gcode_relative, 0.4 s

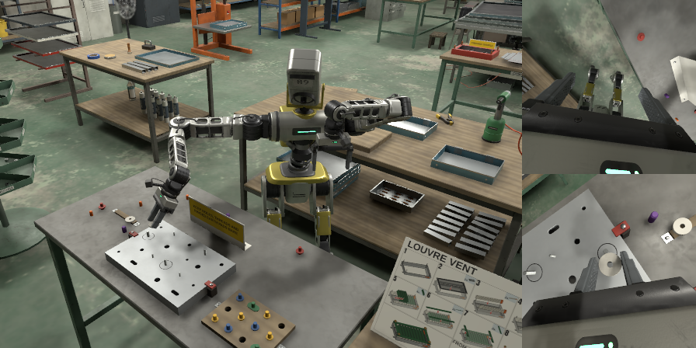R 376 -616 92, 23 -53 -82, -92 -40 0, 39. L 402 35 312, 0 0 -100, 0 -100 0, 110. Base. Camera 1717 -329 1051, -86 8 -50, 9 100 0

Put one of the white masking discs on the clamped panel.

T1 G91 G1 X4.3 Y3.6 Z-5.5 A0.0 B0.0 C0.3 S28.9
